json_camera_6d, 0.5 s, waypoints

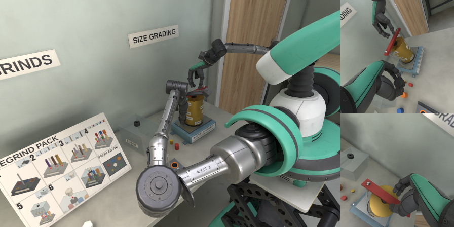R 129 -148 964, -3 90 44, -70 -33 63, 27, tips 15 17 125, 24 60 125, 6 58 125, -10 43 56, -22 42 51. L 55 17 802, 4 82 57, -9 57 -82, 28, tips 15 -26 124, 24 -68 125, 6 -70 125, -10 -43 56, -22 -42 51. Base. Camera 712, -5 -82 -56
{"right": {"position": [0.129, -0.148, 0.964], "rotation": [-0.711, 0.291, -0.641, -0.703, -0.329, 0.631], "gripper": 0.027, "thumb": [0.015, 0.017, 0.125], "index": [0.024, 0.060, 0.125], "middle": [0.006, 0.058, 0.125], "ring": [-0.010, 0.043, 0.056], "little": [-0.022, 0.042, 0.051]}, "left": {"position": [0.055, 0.017, 0.802], "rotation": [0.995, 0.014, -0.096, -0.087, 0.570, -0.817], "gripper": 0.028, "thumb": [0.015, -0.026, 0.124], "index": [0.024, -0.068, 0.125], "middle": [0.006, -0.070, 0.125], "ring": [-0.010, -0.043, 0.056], "little": [-0.022, -0.042, 0.051]}, "base": [0.000, 0.000, 0.000]}

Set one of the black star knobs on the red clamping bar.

{"right": {"position": [0.128, -0.165, 0.953], "rotation": [-0.711, 0.291, -0.640, -0.702, -0.328, 0.632], "gripper": 0.057, "thumb": [0.015, 0.010, 0.125], "index": [0.024, 0.080, 0.126], "middle": [0.006, 0.081, 0.125], "ring": [-0.010, 0.039, 0.064], "little": [-0.021, 0.040, 0.058]}, "left": {"position": [0.055, 0.017, 0.802], "rotation": [0.995, 0.014, -0.096, -0.087, 0.570, -0.817], "gripper": 0.013, "thumb": [0.017, -0.041, 0.121], "index": [0.022, -0.060, 0.123], "middle": [0.006, -0.064, 0.123], "ring": [-0.010, -0.042, 0.056], "little": [-0.022, -0.042, 0.051]}, "base": [0.000, 0.000, 0.000]}
